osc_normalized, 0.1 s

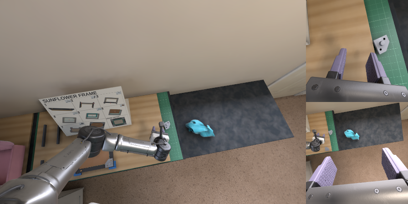R 277 -401 674, 52 12 -85, 34 -94 8, 94. L 367 8 90, 66 20 -72, 4 -97 -24, 42. Base. Head 10 68. Camera 215 10 933, 36 6 -93, 17 -99 0

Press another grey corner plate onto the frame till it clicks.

[0.000, 0.000, 0.000, 0.000, 0.000, 0.000, -1.00, 0.097, -0.108, -0.022, 0.026, 0.011, -0.074, 0.10, 0.000, 0.000, 0.000, 0.000, 0.000]
